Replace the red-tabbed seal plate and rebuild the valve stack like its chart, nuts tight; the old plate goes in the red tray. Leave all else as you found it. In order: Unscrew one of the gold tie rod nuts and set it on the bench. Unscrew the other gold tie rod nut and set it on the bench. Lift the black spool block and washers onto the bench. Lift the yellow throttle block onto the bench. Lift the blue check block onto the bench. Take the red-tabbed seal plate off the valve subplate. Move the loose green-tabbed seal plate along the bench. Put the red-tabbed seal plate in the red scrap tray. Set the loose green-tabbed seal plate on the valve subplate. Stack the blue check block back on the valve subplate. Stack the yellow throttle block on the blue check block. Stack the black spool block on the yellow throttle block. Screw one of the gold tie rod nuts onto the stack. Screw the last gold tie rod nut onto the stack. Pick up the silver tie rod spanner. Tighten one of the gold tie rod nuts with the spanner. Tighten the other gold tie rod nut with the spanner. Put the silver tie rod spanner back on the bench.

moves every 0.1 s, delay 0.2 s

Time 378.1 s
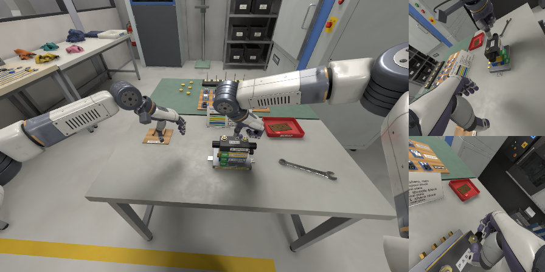C543 R544600360500600500595500530017t517525606i517569607m506544574r490540566l478540559e589526316 L473601363500600500415501447070t515496625i521411626m504411626r488410622l472408608e391562297 E498543

R519487499500490500500
R525491499500487500500
R529495499500484500500
R531497498500483500500e535499477
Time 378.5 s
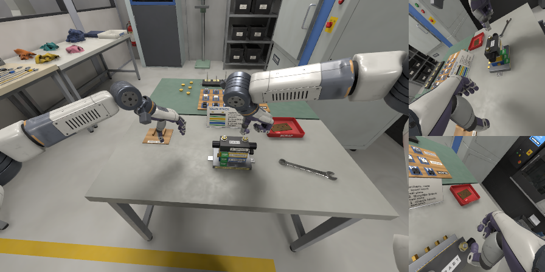C543 R552593360500600500590500544017t517525606i517569607m506544574r490540566l479539560e599523310 L473601363501600500415501447070t515496625i521411626m504411626r488410622l472408608e391562297 E498543

R528499498500484500500e532500477
R524499499500486500500
R517499499500490500500
R511499500500494500500
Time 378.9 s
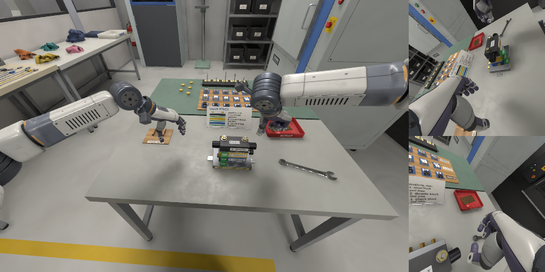C543 R564593359500600500577500563017t517525606i517569607m506544574r490540566l479539560e613524301 L473601363501600500415501447070t515496625i521411626m504411626r488410622l472408608e391562297 E498543

R506500500
R502500500500499499500
hold
hold
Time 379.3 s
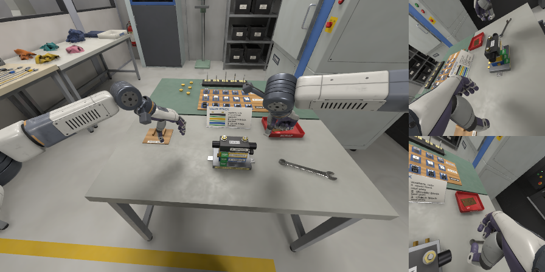C543 R567592359500600500574500568017t517525606i517569607m506544574r490540566l479539560e617524298 L473601363500600500415501447070t515496625i521411626m504411626r488410622l472408608e391562297 E498543

hold
Lt500501500i499498500m500504499
Lt500506500i497492500m500519491r500513498l501505502
Lt501511499i496487499m501541471r501538483l504531500
Lt500514498i495487498m502540456r502548458l507552481
Li497492498m502524463r502533452l506546456
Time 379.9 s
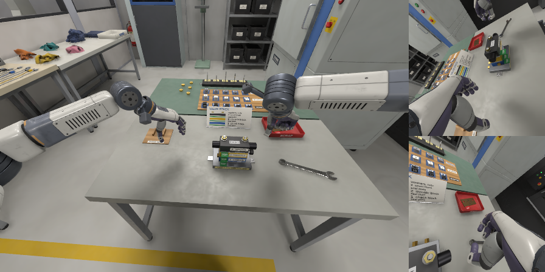C543 R567592359501600500573499568017t517525606i517569607m506544574r490540566l479539560e616524298 L473601363500600500415501447070t515500625i519405626m504423621r488418621l473411609e391562297 E498543

Lt500506499m501507480r501512463l501521454
Lm500502493l500502473
Lm500500495
Lr500500498l501500498
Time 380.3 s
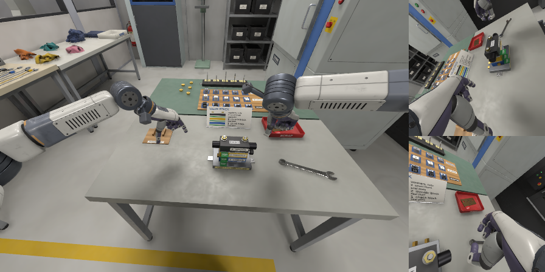C543 R567592359501600500573500568017t517525606i517569607m506544574r490540566l479539560e616524298 L473601363500600500415501447071t515512623i516395624m506456580r490459573l479463571e391562297 E498543

Ll501500498
R501500500t499494500i499506500 L501500499t500490502i499510502l501499497
R507499498500496500500t498490502i498510502 L508498496498497499500t500484502i499518502
R514498496500491500500 L517495492495493497500t500485501i500517501
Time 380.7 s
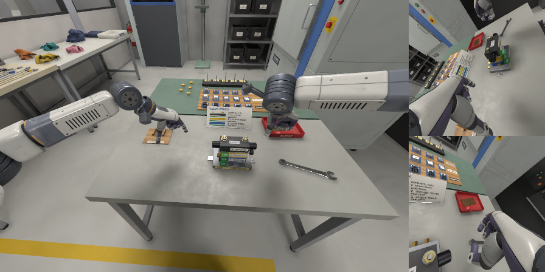C543 R567592359501600500573500568018t517524606i517570607m506544574r490540566l479539560e617524298 L473601363500600500415501447069t515511623i515397624m506456575r490459567l479461561e391562297 E498543

R520498494500487500500i499505501 L526492488494490495500t500490500i500512500l500500499
R524497492500485501500 L530491486493489495500t500491500i500511500
R526497492500483501500t500499500 L533491484492488494500t500488500i500512500
R527497492500482500500 L534491483492487493500t500489500i500512500
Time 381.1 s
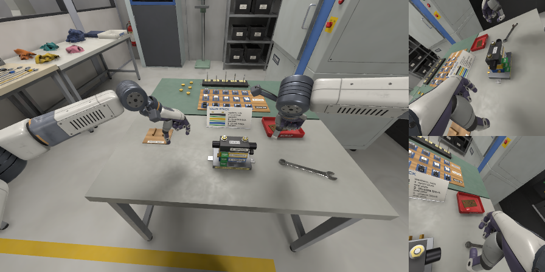C543 R574591357500600500561500579031t516515608i516579609m506544574r490540566l479539560e626528289 L483598358507599493423501436042t515494625i515416625m506456575r490459567l479461560e394561300 E498543

R527497491500482500500 L535490483492487492500t500491500i500505500
R528497491500482500500 L535490483492486491500t500492500i500505500e512498509
R528496491500482500500 L535490482492486491500t500498499i500506499m500500499r500500499e512497509
R528497491500482500500 L535491482493486491500t501484496i502521495m500500497r500500497l500500498e513499509
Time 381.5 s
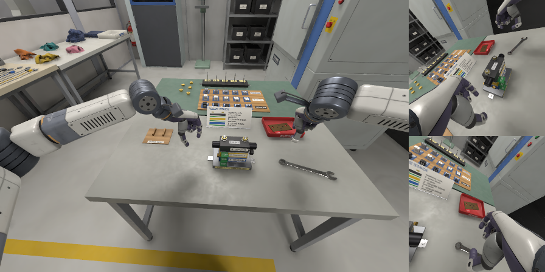C543 R584590354500600500541500591032t516514608i516579609m506544574r490540566l479539560e635534277 L496595352518597485435500424026t515483625i515426625m506456575r490459567l479461560e398561302 E498543

R525497493500484500500 L534491483494486491500t500495499i500505499m500500499r500500499l501500500e514502509
R520498494500487500500 L533491483494487490500t501481496i502514496m500500499r500500498l500500499e515501509
R514498496500491500500 L529492485495489491500t499504502i499490503m500500502r500500501l500500501
R509499497500494500500 L524493487496490493500r500500501
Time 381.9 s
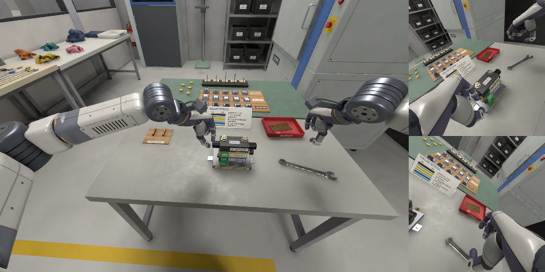C543 R596589350500600500516500599032t516514608i516579609m506544574r490540566l479539560e644545260 L513590343537591481453500412008t516471623i516439623m506456573r490460565l479461559e405560307 E498543

R505499499500497500500 L517495491498493495500
L511497494499495496500
L506499497
hold
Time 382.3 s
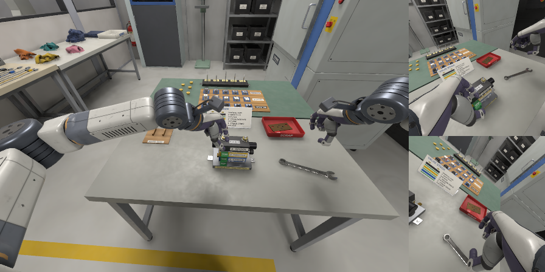C543 R599588349500600500510500599032t516514608i516579609m506544574r490540566l479539560e645547257 L521587340545587482463500407016t515475625i515431626m506456574r490460566l478461559e409561310 E498543

hold
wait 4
L499501501
hold
hold
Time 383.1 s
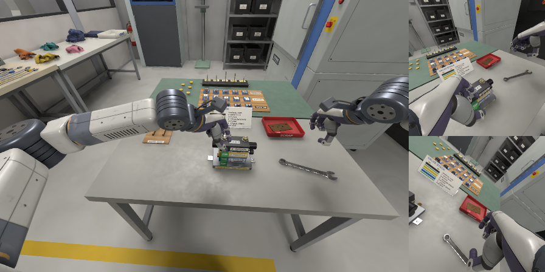C543 R599588349500600500510500599032t516514608i516579609m506544574r490540566l479539560e645547257 L522587339547587482464500407017t515476625i515431626m506456574r490460566l478461559e410561310 E498543

hold
R499500500 L499500500
R497500500 L497500500 B500498500
R495500500 L495499500 B499495500
R493500501 L493500500 B499492500
R491500501 L492500500 B499490500
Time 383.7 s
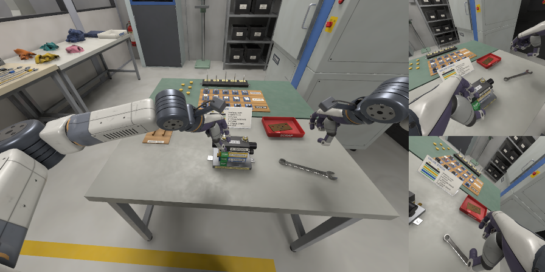C543 R598588349500600500510500599032t516514608i516579609m506544574r490540566l479539560e645547257 L521587339547587482464500407017t515476625i515431626m506456574r490460566l478461559e409562309 E498543

R489501501 L489500501 B499489500
R487501501 L486500501 B499487500
R485500501 L485500501 B498486500
R484500501 L486500501 B498485499
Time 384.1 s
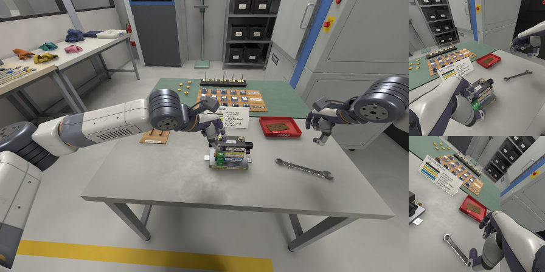C543 R594588350500600500510500599032t516514608i516579609m506544574r490540566l479539560e644545260 L517587339547587482464500407017t515476625i515431626m506456574r490460566l478461559e405562307 E498543

R485500500 L485500500 B499484499
R485500502 L484500501 B498484500
R485500502 L485500502 B498485500
R485499500 L486499500 B499486500
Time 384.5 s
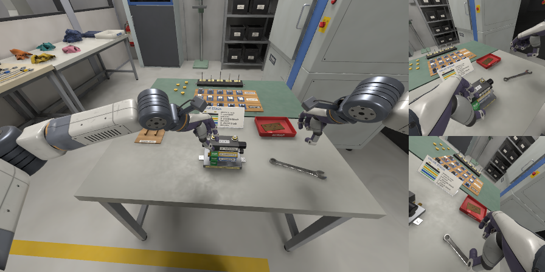C543 R588588350500600500510500599032t516514608i516579609m506544574r490540566l479539560e642542264 L511587340547587482464500407017t515476625i515431626m506456574r490460566l478461559e400562304 E498543

R487500501 L487500501 B499487500
R489500501 L489501501 B499489500
R491500500 L490500501 B499491500
R493500500 L493500500 B499493500
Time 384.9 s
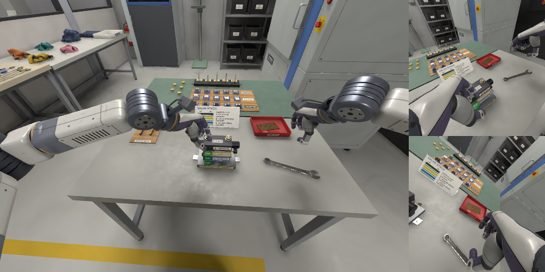C543 R582588351500600500510500599032t516514608i516579609m506544574r490540566l479539560e641539269 L505587340547587482464500407017t515476625i515431626m506456574r490460566l478461559e395562300 E498543

R495500500 L495500500 B499495500
hold
R499500500 L499500500
hold
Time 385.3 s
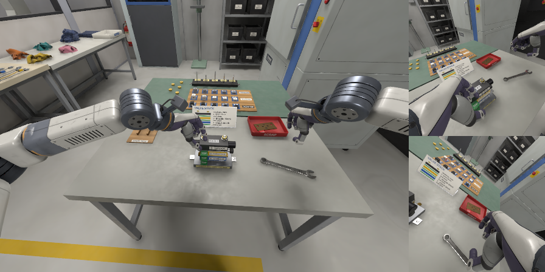C543 R579588351500600500510500599032t516514608i516579609m506544574r490540566l479539560e639538271 L502587340547587482464500407017t515476625i515431626m506456574r490460566l478461559e393563299 E498543

hold
hold
hold
R511500496 L513500502
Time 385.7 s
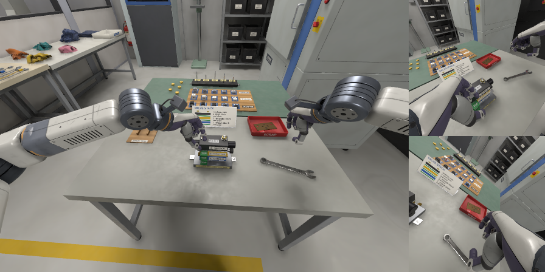C543 R579588351500600500510500599032t516514608i516579609m506544574r490540566l479539560e640538271 L502587340547587482464500407017t515476625i515431626m506456574r490460566l478461559e393563298 E498543

R523500492 L527501505
R535501489 L541501507
R540502488 L549501508
R541504487 L552501509e546498526
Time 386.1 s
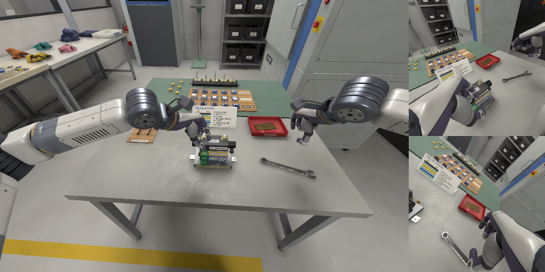C543 R585588348500600500510500599032t516514608i516579609m506544574r490540566l479539560e643544263 L510587342547587482464500407017t514476625i515431626m506456574r490460566l478461559e402563305 E498543

R539509487 L554501510e550496524
R534518489 L555500510e551497520
R527527492 L555501510e554497517
R519536494 L555501510e554498513
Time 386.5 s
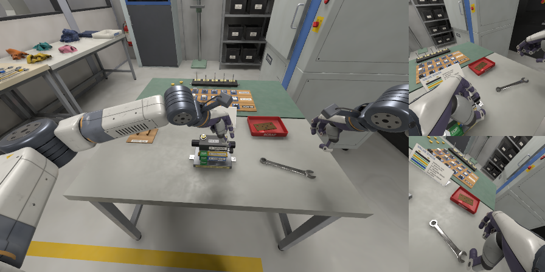C543 R600590344500600500510500599032t516514608i516579609m506544574r490540566l479539560e646552252 L529588345547587482464500407017t515476625i515431626m506456574r490460566l478461559e417562313 E498543

R513542496 L553503510e553498509
R509543497 L550508509
R506541497 L545516508
R504535498e500496500 L539526507e538501500
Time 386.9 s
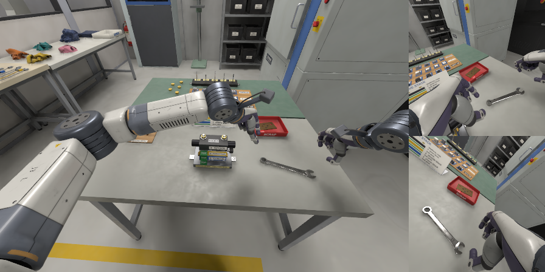C543 R610606341500600500510500599032t516514608i516579609m506544574r490540566l479539560e646559243 L555589350546587482464500407017t515476625i515431626m506456574r490460566l478461559e445561320 E498543

R502527500 L532535507e531502498
R500518500 L525541506e525513496
R500510500 L519545504e519522494
R500504500 L512540502
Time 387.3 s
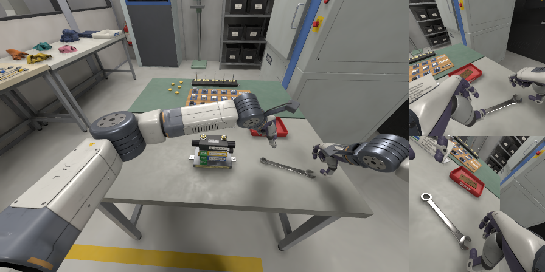C543 R611620340500600500510500599032t516514608i516579609m506544574r490540566l479539560e646558243 L570601353546587482464500407017t515476625i515431626m506456574r490460566l478461559e459564319 E498543

L508532501e510522494
L503522501e504519495
L501513500
L499505501
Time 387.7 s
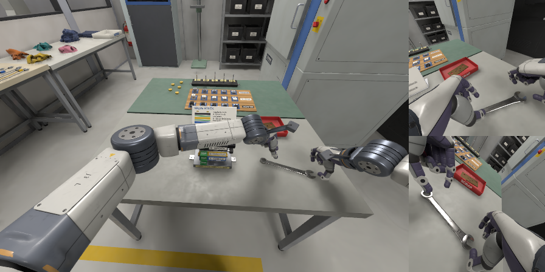C543 R611622340500600500510500599032t516514608i516579609m506544574r490540566l479539560e646558243 L576616354547587482464500407017t515476625i515431626m506456574r490460566l478461559e464573316 E498543

hold
hold
L500500500
R500501500
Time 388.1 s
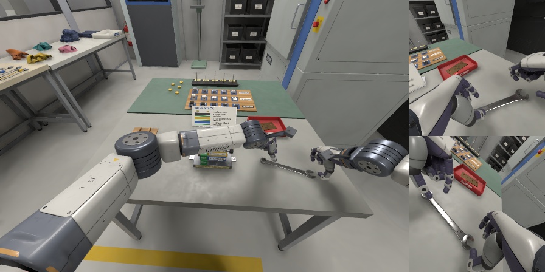C543 R611622340500600500510500599032t516514608i516579609m506544574r490540566l479539560e646558243 L576618354547587482464500407017t515476625i515431626m506456574r490460566l478461559e464574316 E498543

R499507500500501500500
R499513500 L499500501500501500500
R499516500500501500500
R500516500
R500514500
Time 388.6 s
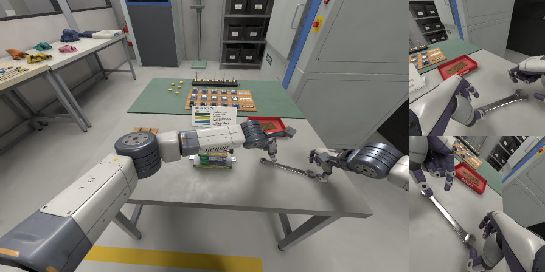C543 R611627340500600500512500599032t516514608i516579609m506544574r490540566l479539560e646557245 L575619354546587482463500407017t515476625i515431626m506456574r490460566l478461559e464574316 E498543

R500512500t500501500i500499500
R500509500t500501499i500500499
R500507500t500501500i500499500
R500505500t500504499i500496499m500500499r500500499l500500499
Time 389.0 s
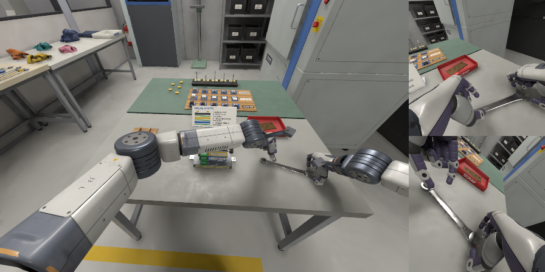C543 R611632340500600500512500599031t516515608i516579609m506544574r490540566l479539560e646557247 L575618354547587482463500407017t515476625i515431626m506456574r490460566l478461559e464574316 E498543

R500504500t500501500i500499500m501500500r501500500
Rt501505499i501495498m500500498r500500499l500501499
Rt500500499i500500499m500500501r500500501l500500501
Rl500500501
